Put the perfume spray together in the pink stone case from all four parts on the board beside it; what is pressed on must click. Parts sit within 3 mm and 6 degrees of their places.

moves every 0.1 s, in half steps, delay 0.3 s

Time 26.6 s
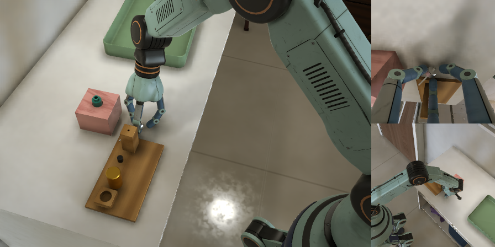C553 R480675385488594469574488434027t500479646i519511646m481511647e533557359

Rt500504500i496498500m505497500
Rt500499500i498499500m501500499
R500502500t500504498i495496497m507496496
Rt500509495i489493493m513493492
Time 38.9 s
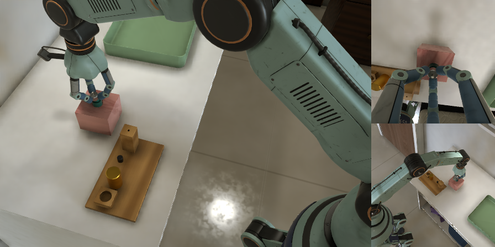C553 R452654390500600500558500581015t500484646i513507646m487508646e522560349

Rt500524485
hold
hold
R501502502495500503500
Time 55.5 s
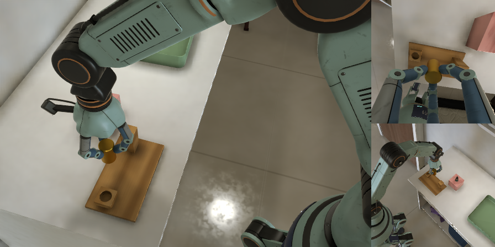C553 R466645349499600500558501581025t500480646i518511646m482510646e537536328

R467494604
R467500599502500499500
R469504594
R475508575
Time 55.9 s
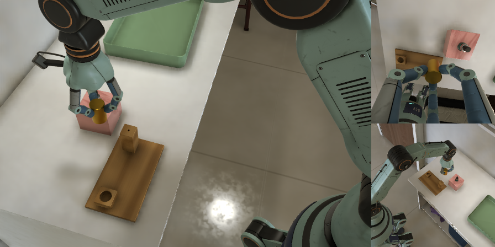C553 R459637370499600499558501581025t500480646i518510646m482510646e533541336

R484510548
R492506524
hold
hold
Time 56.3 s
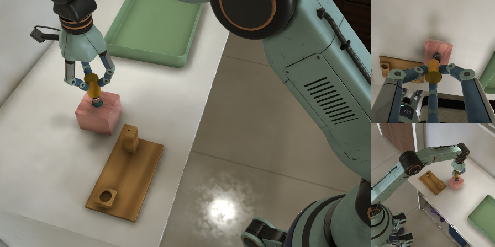C553 R454638388500600499558500581025t500480646i518510646m482510646e526552345

hold
R500500500
hold
R500504500499500498500
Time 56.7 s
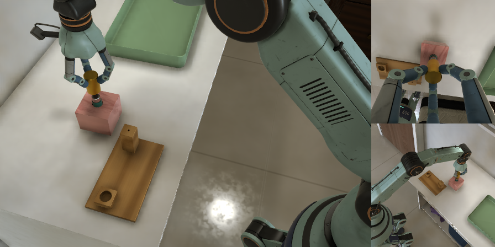C553 R453639390500600500558500581025t500480646i518510646m482510646e525555347

R502512499i474486484m528486482
R502528499501500497500
R500542500
R500546500
R500540500
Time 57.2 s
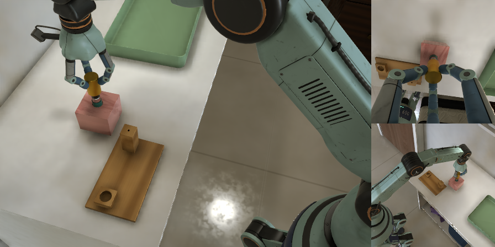C553 R453641390501600500558500581025t500480646i518511646m482510646e525555347

R500530500
R500524500
R500520500
R502518499
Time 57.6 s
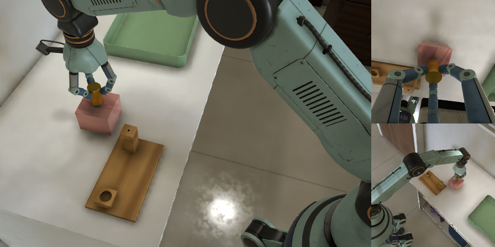C553 R453650390502600500558499581025t500480645i518511646m482511646e523558348

R500518500
Rt500518491i473487485m527485483
hold
hold
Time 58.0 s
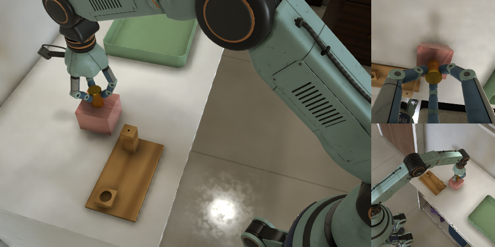C553 R453652390501600501558499581025t500480645i518510646m482511646e522559349

R502506499
R502498499t500514494i479490490m521489489
R500496500t500505498i492496497m507496497
Rt500499500i501500500m499500500
Rt500497500i502501500m498501500
Rt500496499i503502499m497502499
hold
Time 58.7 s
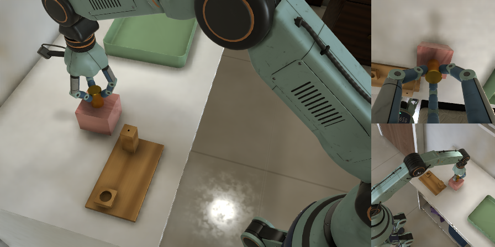C553 R453652390502600500558499581026t500479646i519511646m482511647e522559348

Rt500499500
Rt500499501i502501501m497502501
R500496500t500492502i507504501m493504501
R500480500t500491501i507504501m492504501
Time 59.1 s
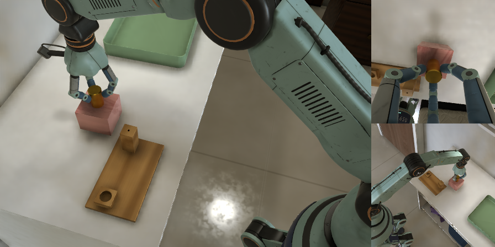C553 R453651390502600500558499581033t500475645i522512646m479512646e522559348

R502460499501500502500m494503500
R511446495505500511500
R519442488510500520500
R526452485515500526500
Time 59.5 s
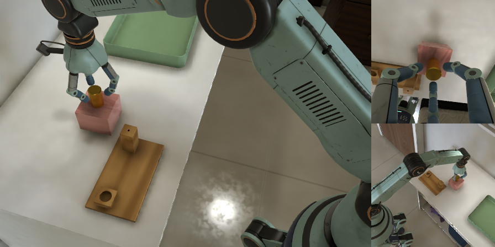C553 R453648390501600500558499581048t500468647i528516647m472516647e523558348

R528466484517500529500
R529476483518500531500
R529480483518500531500
R529480483518500531500
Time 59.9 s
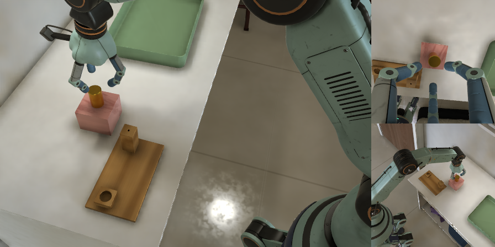C553 R457638388486599509558501581052t500466646i529517647m470517647e533544343

R529480483518500531500
R528482484516500528500
R522486486514500524500
R512492492507500514500
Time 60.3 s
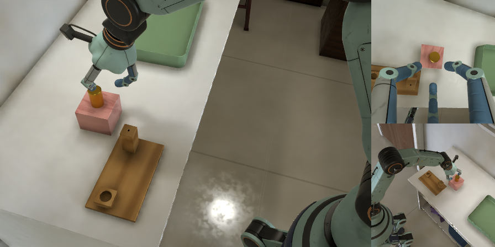C553 R462633385463590523558503581052t500466646i529517647m470517647e547531334

R503498496
R500502500500500500500
hold
R500500500
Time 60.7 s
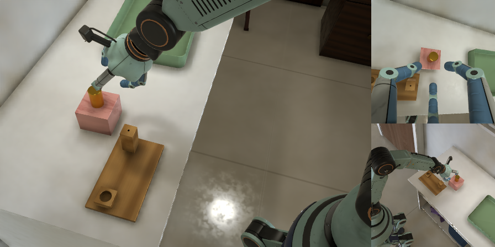C553 R466630382451582530557505582052t500466646i529517647m470517647e556525329

hold
hold
hold
hold
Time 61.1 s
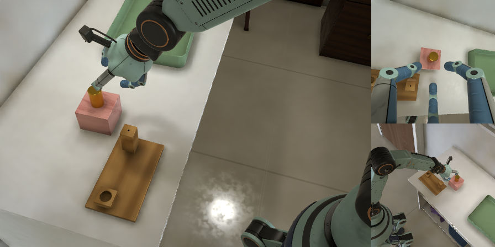C553 R466630383451582530557505582052t500466646i529517647m470517647e556525329

hold
hold
hold
hold
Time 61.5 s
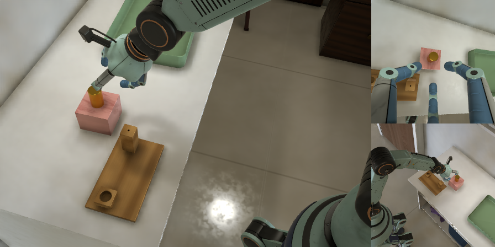C553 R466630383451582530557505582052t500466646i529517647m470517647e556525329

done
